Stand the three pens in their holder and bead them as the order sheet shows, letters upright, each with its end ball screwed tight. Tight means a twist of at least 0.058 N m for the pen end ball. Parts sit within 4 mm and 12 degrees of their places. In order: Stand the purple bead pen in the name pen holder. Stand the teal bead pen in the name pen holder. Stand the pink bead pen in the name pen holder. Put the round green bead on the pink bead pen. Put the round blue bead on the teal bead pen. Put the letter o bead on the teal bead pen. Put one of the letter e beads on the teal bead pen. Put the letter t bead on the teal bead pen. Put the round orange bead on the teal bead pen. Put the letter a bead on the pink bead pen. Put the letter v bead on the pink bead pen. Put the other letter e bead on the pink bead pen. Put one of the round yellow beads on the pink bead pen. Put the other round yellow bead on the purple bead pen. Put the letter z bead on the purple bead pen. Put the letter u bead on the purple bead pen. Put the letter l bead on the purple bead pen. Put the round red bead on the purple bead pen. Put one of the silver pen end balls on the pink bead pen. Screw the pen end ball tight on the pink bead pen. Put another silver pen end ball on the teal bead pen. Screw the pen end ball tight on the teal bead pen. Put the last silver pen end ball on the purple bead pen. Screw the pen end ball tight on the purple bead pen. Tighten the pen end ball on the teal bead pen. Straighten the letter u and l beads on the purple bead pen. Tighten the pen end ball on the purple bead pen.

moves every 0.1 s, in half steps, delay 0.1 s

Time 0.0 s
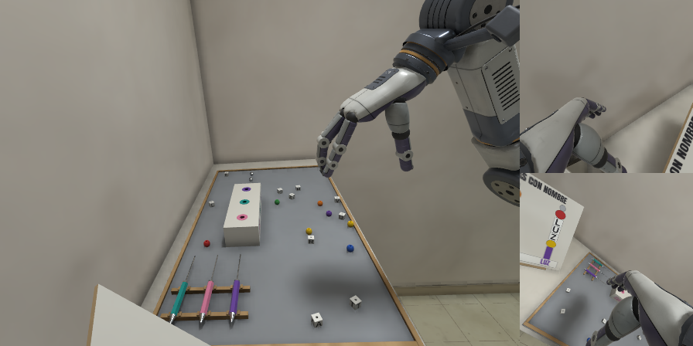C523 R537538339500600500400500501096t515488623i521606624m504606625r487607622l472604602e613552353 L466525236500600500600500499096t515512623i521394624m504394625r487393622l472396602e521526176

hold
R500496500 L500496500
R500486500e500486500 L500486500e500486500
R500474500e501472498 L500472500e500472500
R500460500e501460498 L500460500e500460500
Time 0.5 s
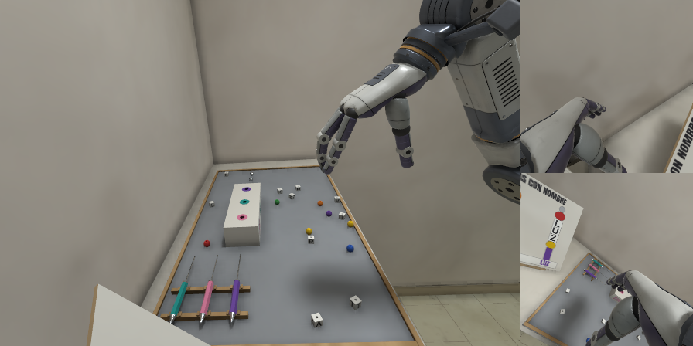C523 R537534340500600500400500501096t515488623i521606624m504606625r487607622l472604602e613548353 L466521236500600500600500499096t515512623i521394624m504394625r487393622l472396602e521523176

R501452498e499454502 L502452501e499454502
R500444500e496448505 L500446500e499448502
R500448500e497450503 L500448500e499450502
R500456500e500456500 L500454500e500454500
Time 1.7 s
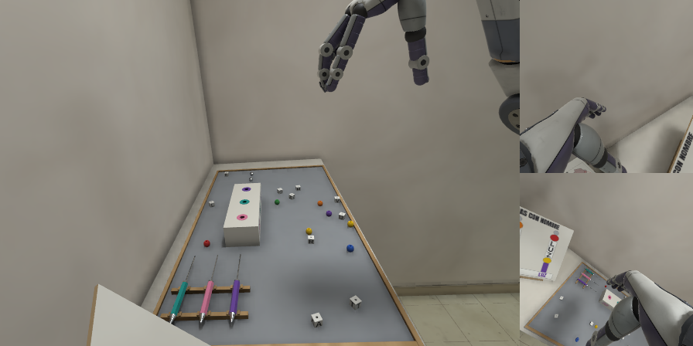C523 R537505339500600500400500501096t515488623i521606624m504606625r487607622l472604602e612519353 L466492236500600500600500499096t515512623i521394624m504394625r487393622l472396602e521494177

R500474500e507472494 L500474500e501470496
L500488500
R500498500
hold
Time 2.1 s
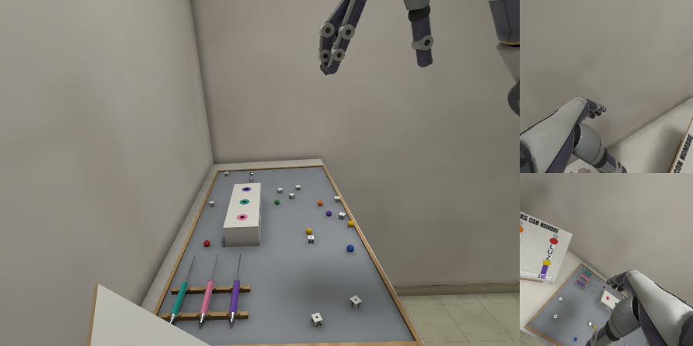C523 R537502339500600500400500501096t515488623i521606624m504606625r487607622l472604602e613515352 L467488236500600500600500499096t515512623i521394624m504394625r487393622l472396602e521490176

hold
hold
hold
B500497500
B500489500
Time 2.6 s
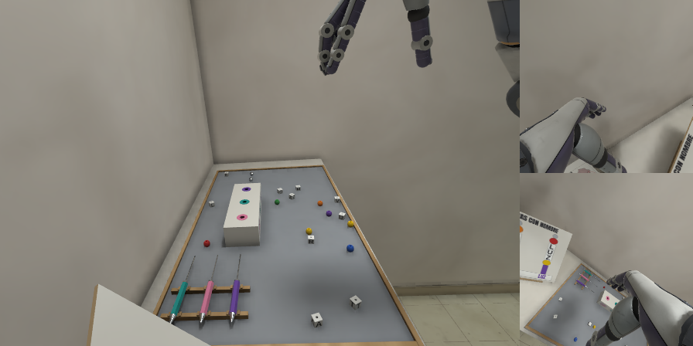C523 R537501339500600500400500501096t515488623i521606624m504606625r487607622l472604602e613515353 L466488236500600500600500499096t515512623i521394624m504394625r487393622l472396602e521490177

B500480500
B500471500
B499463500
B499456500
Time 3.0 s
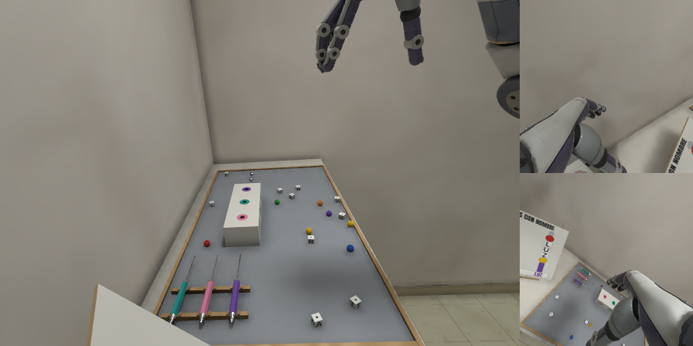C523 R537501349500600500400500501096t515488623i521606624m504606625r487607622l472604602e613515365 L466488245500600500600500499096t515512623i521394624m504394625r487393622l472396602e521490189

B500449501
B500444501
B499439500
B499435500
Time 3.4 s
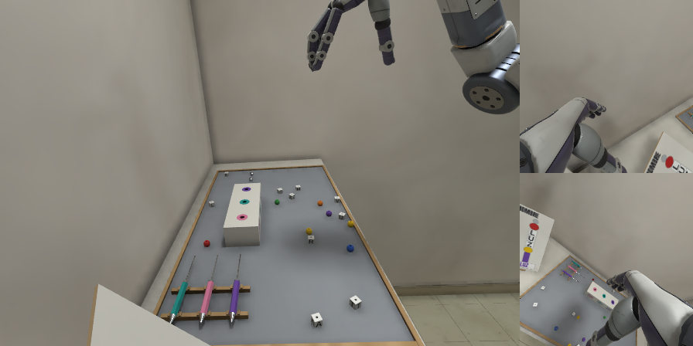C523 R537501372500600500400500500096t515488623i521606624m504606625r487607622l472604602e613515389 L467488268500600500600500499096t515512623i521394624m504394625r487393622l472396602e521490213

B499432500
L500500504 B499433500
B500432500
B499433501
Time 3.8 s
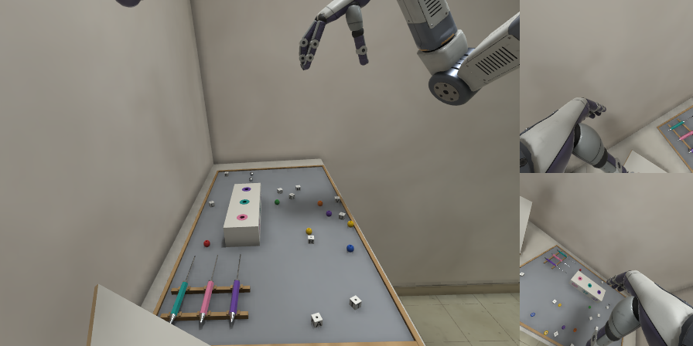C523 R538502403500600500400500501096t515488623i521606624m504606625r487607622l472604602e614515419 L468488299500600500600500499096t515512623i521394624m504394625r487393622l472396602e522490243

B499435501
B500439500
B499443500
B499449500
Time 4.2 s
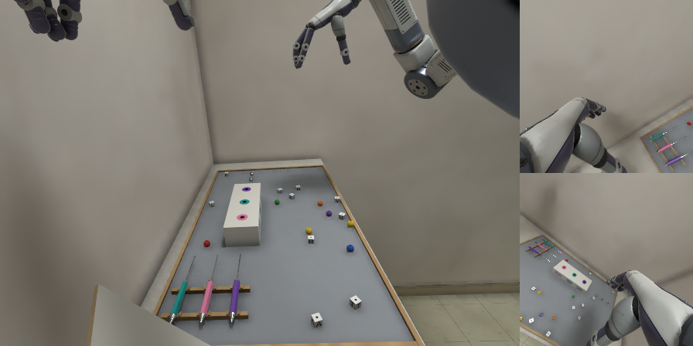C523 R538502431500600500400500500096t515488623i521606624m504606625r487607622l472604602e614515447 L468488327500600500600500500096t515512623i521394624m504394625r487393622l472396602e523490271

B499456501
B499463500
B500470500
B500479500
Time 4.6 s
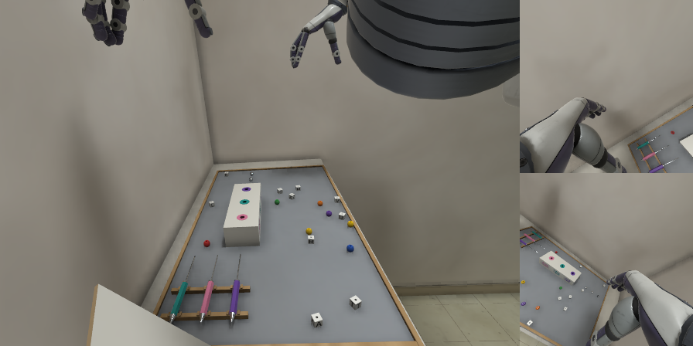C523 R539502450500600500400500500096t515488623i521606624m504606625r487607622l472604602e614515464 L468488346500600500600500500096t515512623i521394624m504394625r487393622l472396602e523490288

B500488500
hold
hold
hold
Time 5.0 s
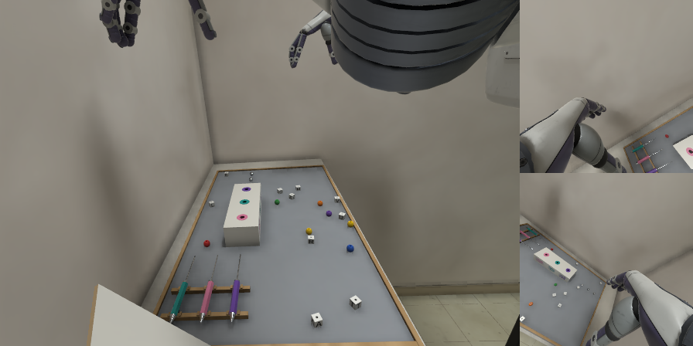C523 R539502454500600500400500500096t515488623i521606624m504606625r487607622l472604602e614515467 L468488351500600500600500500096t515512623i521394624m504394625r487393622l472396602e523490291

hold
hold
hold
Rm500497500
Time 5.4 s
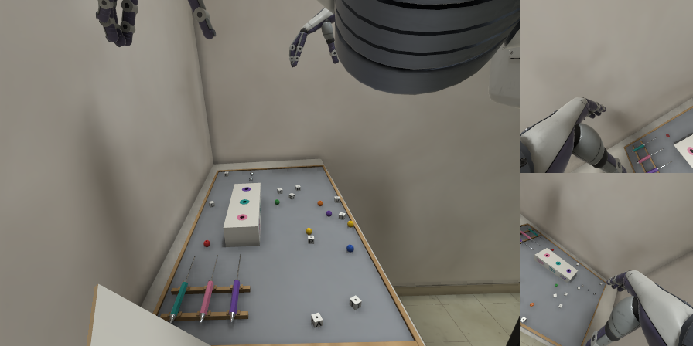C523 R539501454500600500400500500096t515488623i521606624m504606625r487607622l472604602e614515467 L468488350500600500600500500096t515512623i521394624m504394625r487393622l472396602e523490290

Ri498500500m500480498r500487501l500497502
Ri496500500m501453483r500460494l502476507
Ri495500500m502444459r502439468l506444494
Rm502461454r503450451l507439465
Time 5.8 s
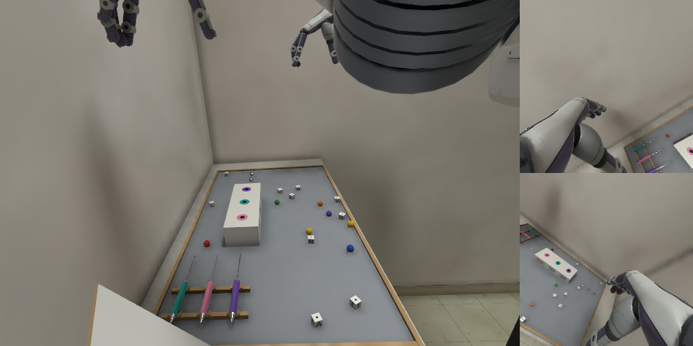C523 R539501454500600500400500500085t515488623i518605624m505570616r487577620l473589608e614515467 L468488350500600500600500500096t515512623i521394624m504394625r487393622l472396602e523490291

Ri498500500m501485468r502476457l504463454
Rr501495478l501491465
Rm500500496r500499494l500501488
Rt500502501i500498501r500500494l501501495 L501500498
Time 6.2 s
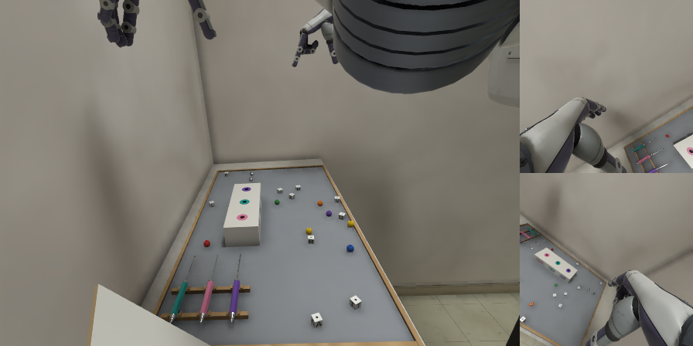C523 R539501454500600500400500500072t515488623i516605624m506544576r490540571l478539563e614515467 L468488350500600500600500500096t515512623i521394624m504394625r487393622l472396602e523490291

Rt500512501i500489501 L510506484499508502500e498508470
L523514468500520504500e497514428
Rt500513501i500487501 L532520452502530507500e500518402
Ri500487500 L538522444502534507500e507516388
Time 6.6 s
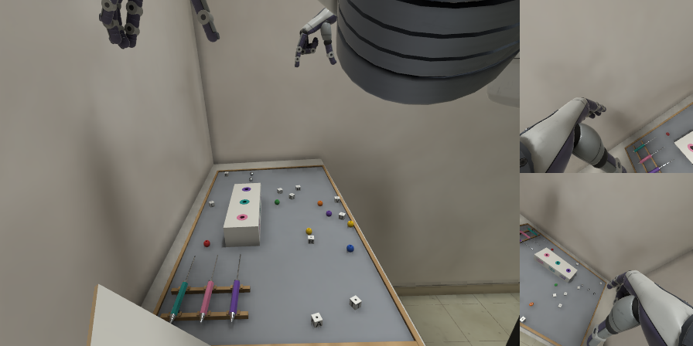C523 R539502454500600500400500500055t515499626i516594625m506544574r490540566l479539560e614515467 L471490346497600500599503490096t515512623i521394624m504394625r487393622l472396602e522493278

Rt500505499i500487500 L541524441502536507500e515522395
Rt500509500i500489500 L540526442502536505500e524536405
Rt500510500i500488500 L539524446502536505500
Rt500510500i500488500 L539524446504536506500
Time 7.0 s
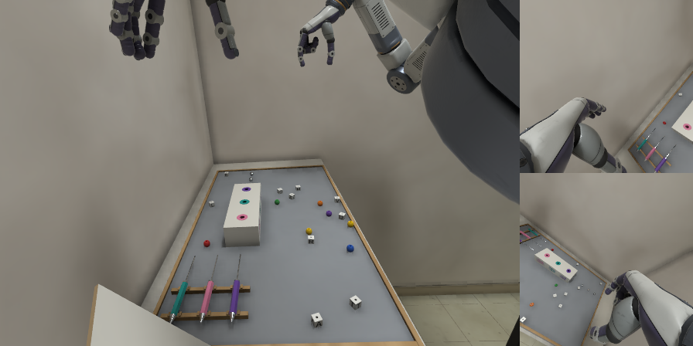C523 R539501454500600500400500500038t515508625i516579626m506544574r490540566l479539560e614515467 L480495333492600503593509464096t515512623i521394624m504394625r487393622l472396602e527499257

Rt500508500i500489500 L538524444504534506500
Rt500509500i500495500 L538524442504536506500
Rt500509500i499497500 L538524442504536506500
Rt500501499i500497499 L538524442505534504500
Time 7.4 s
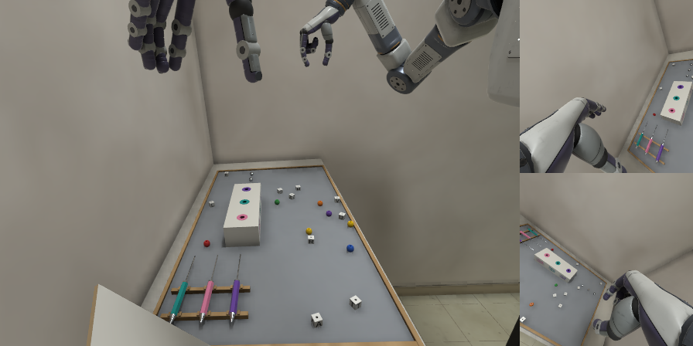C523 R539501454500600500400500500021t515519625i516568626m506544574r490540566l479539560e614515467 L488501321488599508579515441096t515512623i521394624m504394625r487393622l472396602e538508240

Rt501512497i502486496m500500498r500501499l500500499 L538524444505534504500
Rt500503500i500499500m500499500r500501500l500499500 L537524445507536505500
Rt501514497i501490497m500500499r500500499l500500499 L537524445507536505500
Rt499497501i498507502 L538524444507534505500
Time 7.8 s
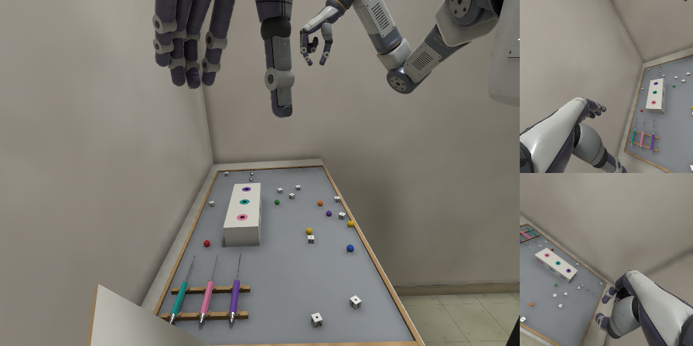C523 R539501454500600500400500500010t516527624i516561624m506543574r490540566l479539559e614515467 L496506309487598516561520423096t515512623i521394624m504394625r487393622l472396602e552514225

Rt499499501m500500501r500500501l500501500 L535524445506532502500
Rr500500501l500500501 L531522452506530502500
Rm500500501 L520514469504520501500
L507506488
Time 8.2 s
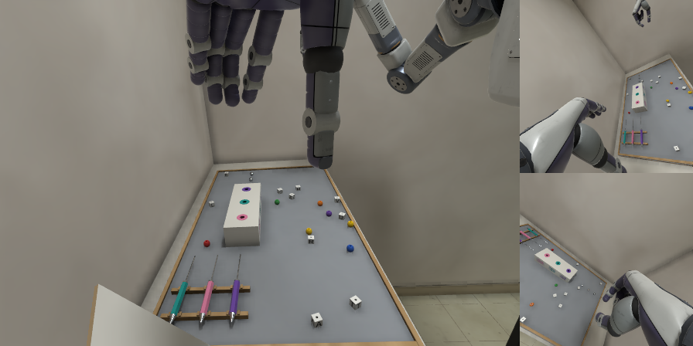C523 R539501454500600500400500500012t515527625i515565625m506543575r490540566l478539559e614515467 L504510299489597523541526412096t515512623i521394624m504394625r487393622l472396602e564516216

hold
L499502502
hold
hold
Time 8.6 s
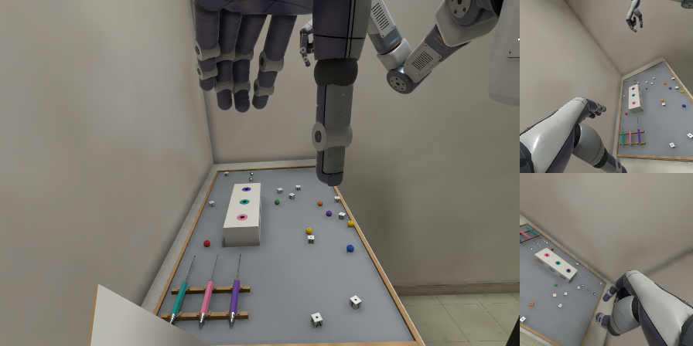C523 R539501454500600500400500500012t515527625i515566625m506544574r490540566l478539560e614515467 L504511298489597523540526412096t515512623i521394624m504394625r487393622l472396602e564516216

hold
hold
hold
R498504499
R492510497498502499500
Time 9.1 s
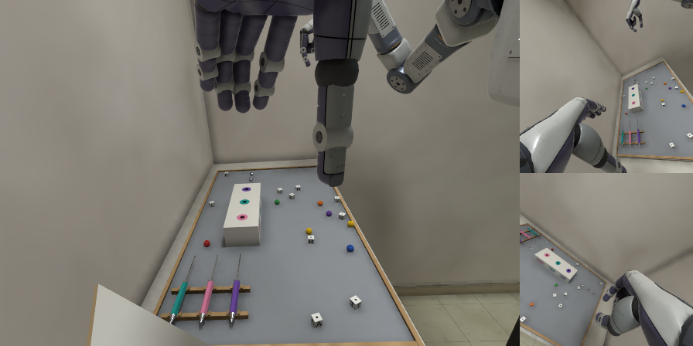C523 R539501454500600500400500500012t515527625i515566625m506544574r490540566l478539560e614515467 L504511298489597523540526412096t515512623i521394624m504394625r487393622l472396602e564516216

R488520493494502498500e493512495
R480530491492504497500e488520491
R473540486492504497500e488526487
R466548481491506497500e487528484
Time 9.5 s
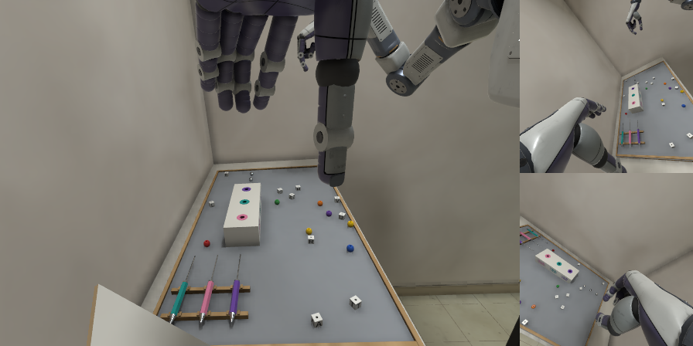C523 R535507452502600496400502503012t515527625i515566625m506544574r490540566l478539560e612519465 L504511298489597523540526412096t515512623i521394624m504394625r487393622l472396602e564516216

R463558474489506496500e483532481
R458564463489504496500e480536478
R455568454491504497500e477538475
R452570444491502497500e474540471
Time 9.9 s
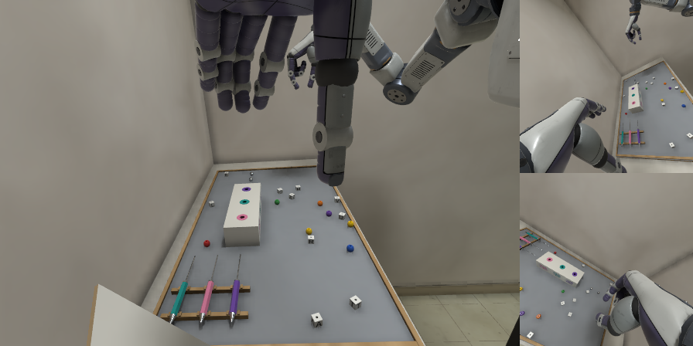C523 R527519445505599488400506506012t515527625i515566625m506544574r490540566l478539560e608526461 L504511298489597523540526412096t515512623i521394624m504394625r487393622l472396602e564516216

R450572433489500496500e469542467
R451572420488500498500e466542464
R450570409490498498500e464540463
R452564399492494499500e461538460
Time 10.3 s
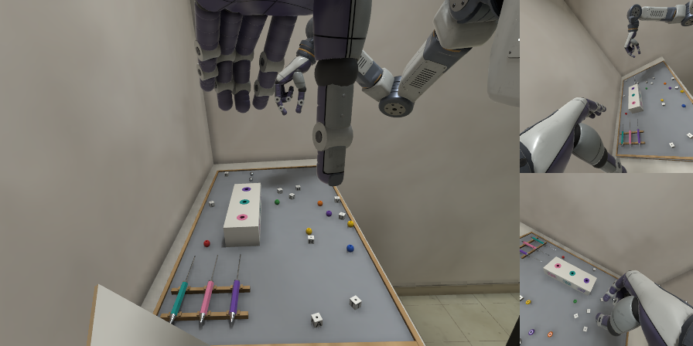C523 R516535429508598480401509505012t515527625i515566625m506544574r490540566l478539560e601535454 L504511298489597523540526412096t515512623i521394624m504394625r487393622l472396602e564516216

R455558390493492502500e459534460
R463550386495492502500e459532460
R469544382496490505500e460528458
R473536383496490505500e462524458
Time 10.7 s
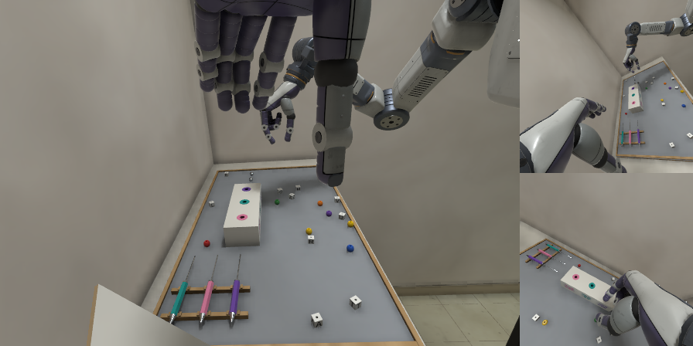C523 R507547405509597476400509499012t515527625i515566625m506544574r490540566l478539560e591541445 L504511298489597523540526412096t515512623i521394624m504394625r487393622l472396602e564516216

R480530386496488505500e463520461
R488522393497488508500e466516466
R492516401497488508500e469514467
R496512411498488506500e472510471
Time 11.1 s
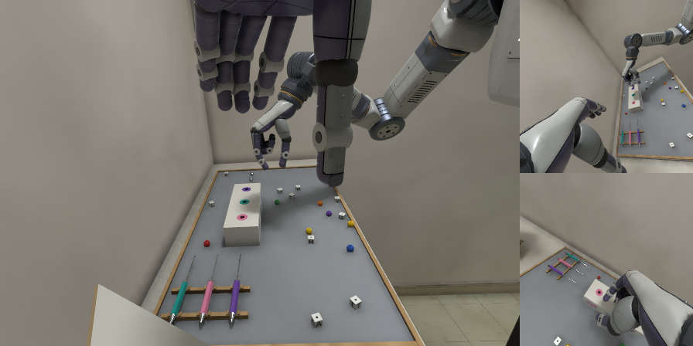C523 R503553381507597475401505490012t515527625i515566625m506544574r490540566l478539560e583545437 L504511298489597523540526412096t515512623i521394624m504394625r487393622l472396602e564516216

R500510425498490506500e477506477
R501506441498492506500e483506481
R501504456499494504500e487504484
R502502471499496502500e491502490
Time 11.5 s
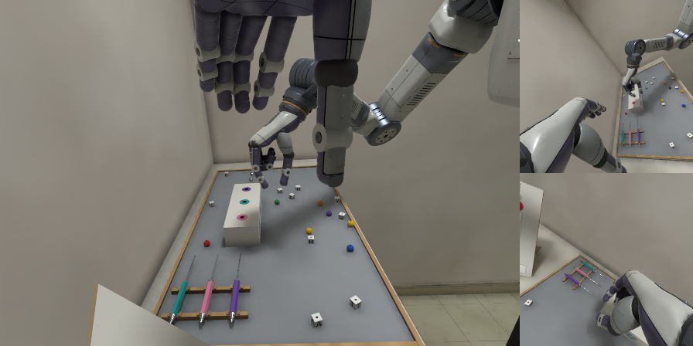C523 R503555366505597475402501483012t515527625i515566625m506544574r490540566l478539560e579546432 L504511298489597523540526412096t515512623i521394624m504394625r487393622l472396602e564516216

R500502487499498502500
hold
R500500500
hold
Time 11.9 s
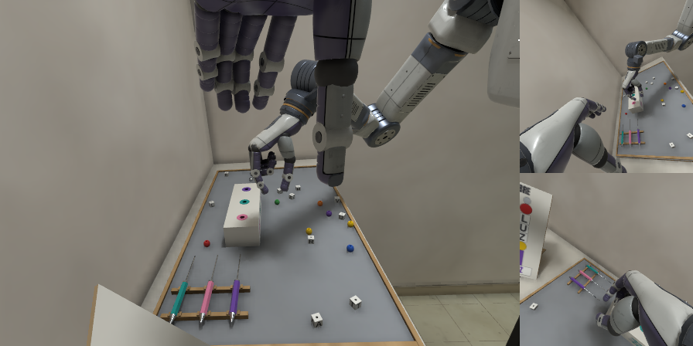C523 R503555363505597475402500481012t515527625i515566625m506544574r490540566l478539560e578546432 L504511298489597523540526412096t515512623i521394624m504394625r487393622l472396602e564516216

hold
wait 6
R490516488492502504500
R478536473485504507500
R468552460479504509500
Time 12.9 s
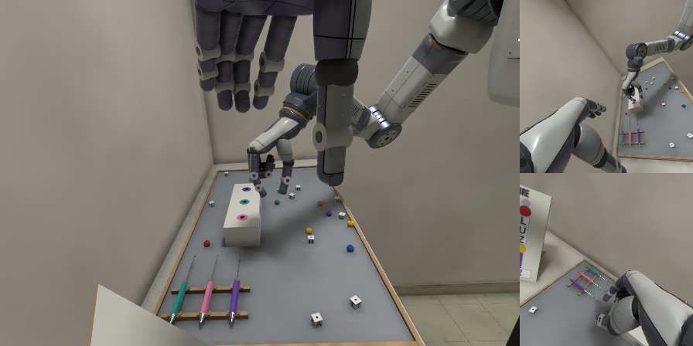C523 R501559360502595469402497483012t515527625i515566625m506544574r490540566l478539560e581548430 L504511298489597523540526412096t515512623i521394624m504394625r487393622l472396602e564516216

R462560454476506513500
R458568451474508514500
R457570450473508516500
R457568450473510516500
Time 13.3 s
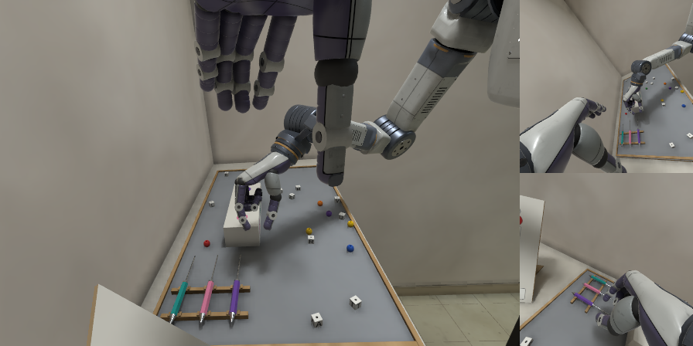C523 R491572349492588452402485489012t515527625i515566625m506544574r490540566l478539560e586554420 L504511298489597523540526412096t515512623i521394624m504394625r487393622l472396602e564516216

R458566451474510514500
R467558456477510511500
R475544465482508508500
R485524482
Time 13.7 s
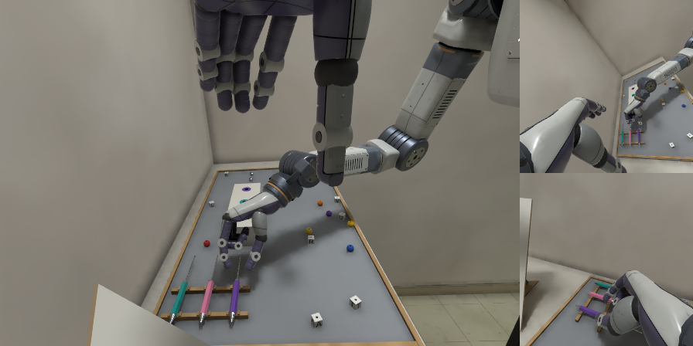C523 R483584340482578439403477498012t515527625i515566625m506544574r490540566l478539560e588557410 L504511298489597523540526412096t515512623i521394624m504394625r487393622l472396602e564516216

R494508493497502501500
hold
hold
hold
hold
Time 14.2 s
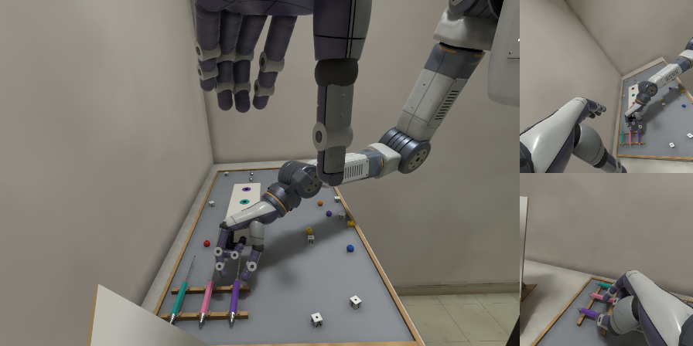C523 R483585339481577439403476500012t515527625i515566625m506544574r490540566l478539560e587558409 L504511298489597523540526412096t515512623i521394624m504394625r487393622l472396602e564516216

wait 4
R501520498497504501500
R501538496497506501500
R501540496
R501530498t500506500i500495500
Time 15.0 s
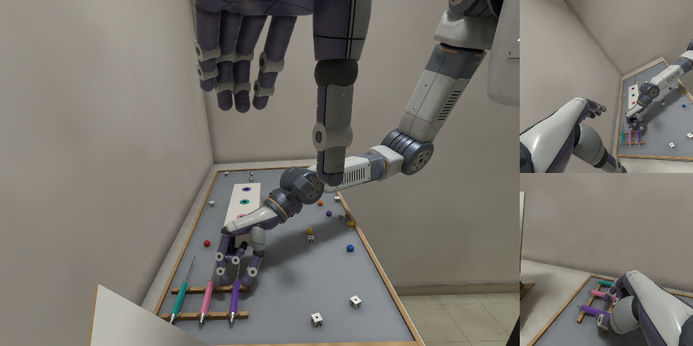C523 R483590338479576438403476502012t515527625i515566625m506544574r490540566l478539560e589558407 L504511298489597523540526412096t515512623i521394624m504394625r487393622l472396602e564516216

R500518500
R499510502t500506500i501494500
Rt500506500i501494500
Rt500505500i501494500
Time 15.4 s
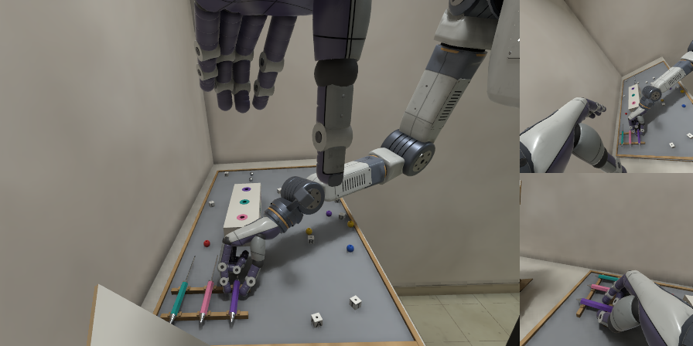C523 R483594338479576438403476502004t515533625i516560626m506544574r490540566l478539560e589558407 L504511298489597523540526412096t515512623i521394624m504394625r487393622l472396602e564516216

Rt499506500
Rt500505498i501495498
Rt500509496i501491496m500500497r500500497l501500498
Rt500510496i501489496
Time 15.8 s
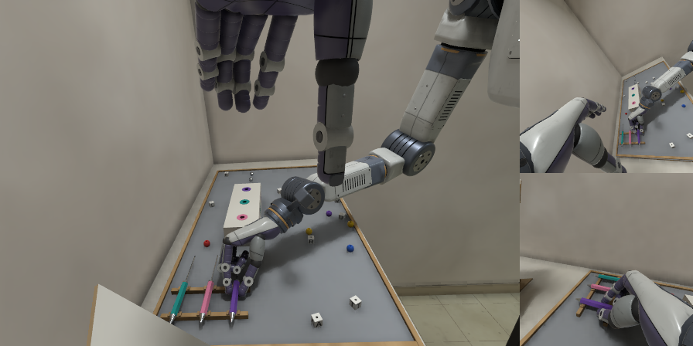C523 R483594338479576438403476502000t516535625i516558626m506544574r490540566l478539560e589558407 L504511298489597523540526412096t515512623i521394624m504394625r487393622l472396602e564516216

R500502500i501490497m500500497r500500497l501501497
Rt500507498i501494498m500500497r500500497l501500497
Rt499506498i501495498m500500497r500500497
Rm500500497r500500497l500500498
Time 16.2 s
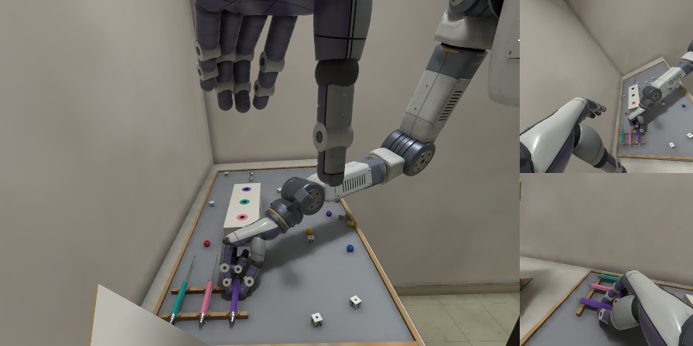C523 R483594338479576438403475502000t516536624i516557626m506544570r490540562l479539556e589558407 L504511298489597523540526412096t515512623i521394624m504394625r487393622l472396602e564516216

Rm500500497r500501498
Rl500501499
R499492502
R499478502
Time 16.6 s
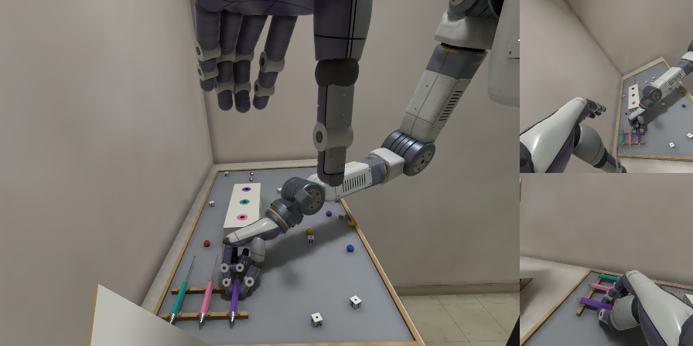C523 R483593338479576438403476502000t516536624i516558625m506544567r490541560l479540554e589558407 L504511298489597523540526412096t515512623i521394624m504394625r487393622l472396602e564516216

R499462502
R500450500
R501458498
hold
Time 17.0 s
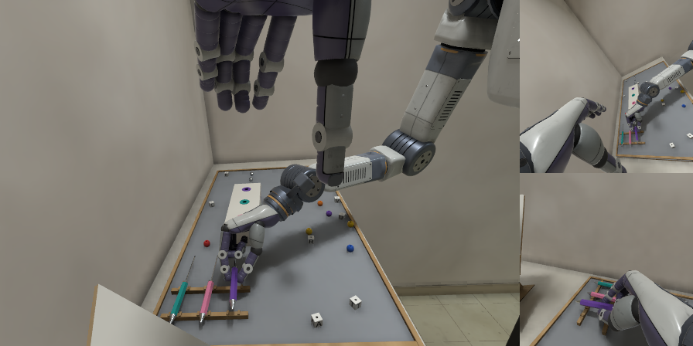C523 R483585339479576438403476502000t515536624i516558625m506544567r490541560l479540554e589558407 L504511298489597523540526412096t515512623i521394624m504394625r487393622l472396602e564516216

R498494499
hold
R500500500t501505499r500501500
hold
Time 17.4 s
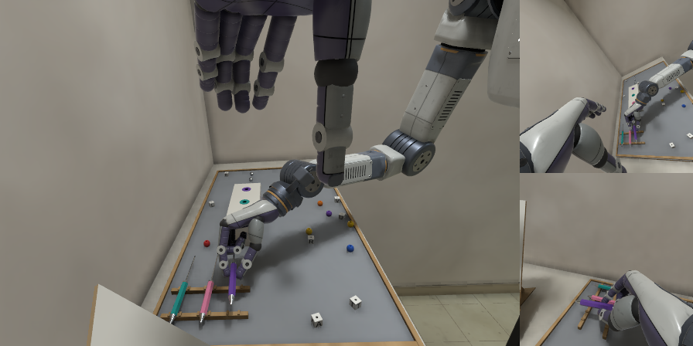C523 R482584339479576438403476502000t515536624i516558625m506544567r490541560l479540554e589558407 L504511298489597523540526412096t515512623i521394624m504394625r487393622l472396602e564516216

hold
hold
R500488523513500500500
R500476547525498501500
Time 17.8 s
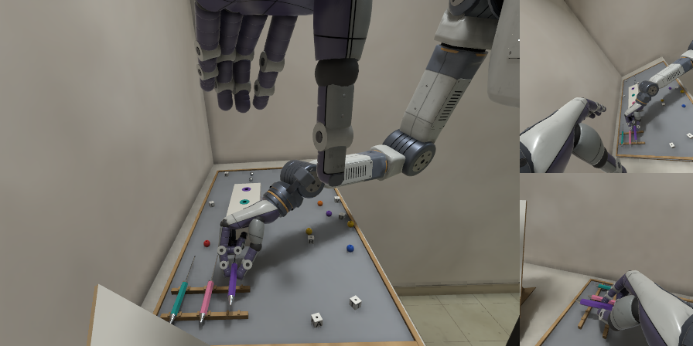C523 R483583340479578441403475501000t515536624i516558625m506544567r490542560l479540554e589558408 L504511298489597523540526412096t515512623i521394624m504394625r487393622l472396602e564516216

R499468559532496501500t501506498i501493498
R500466564536496500500
R502466565538496501500t501507498i501492498m500500499r500500499l500500499
R502466565538496501500t500508498i501491498m500500498r499501498l500501499
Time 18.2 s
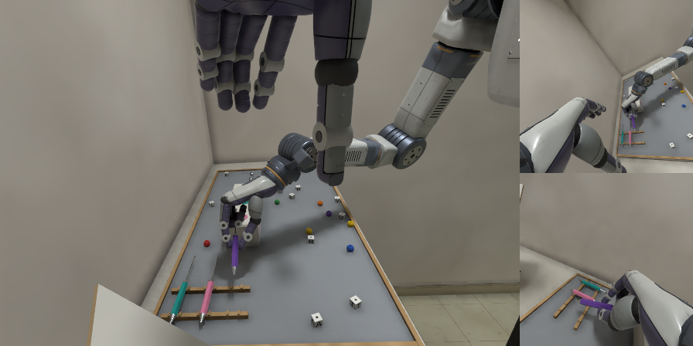C523 R483577355480591463403475493000t516536624i516558626m506544567r490541560l479540554e586555416 L504511298489597523540526412096t515512623i521394624m504394625r487393622l472396602e564516216

R500466564538498501500t500507498i501492498l500501498
R500466564538498501500t500508498i501491497m500500498r500501498
R502470565536498500500t501509497i502490496m500501498
R502472565536498500500t501511497i502489496l500500499
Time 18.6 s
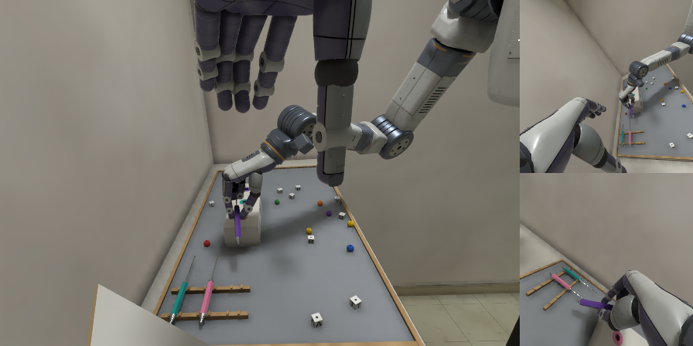C523 R483570370479597489404478484000t515536624i516557626m506544564r490543557l478541552e582551425 L504511298489597523540526412096t515512623i521394624m504394625r487393622l472396602e564516216

R500474564538498501500t501510497i502491497r500501499
R499476566538500501500t501506498i501494498e481472540
R501478566536500500500i500495498m500499501r500500501l501500501
R501482566536500500500t500506498i500494498m500499502
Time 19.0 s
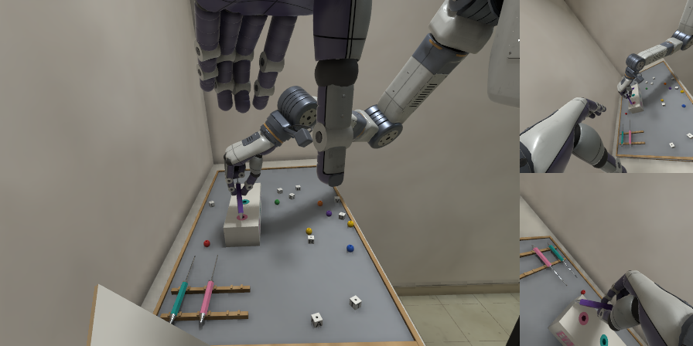C523 R483564386478596516404482478000t516536624i516558626m506545564r490543557l478541552e579545434 L504511298489597523540526412096t515512623i521394624m504394625r487393622l472396602e564516216

R501488566538500501500t500505499r500499502
R502490569538500501500m500500502l500499501
R502494571538502501500
R502500571538502501500i501494498
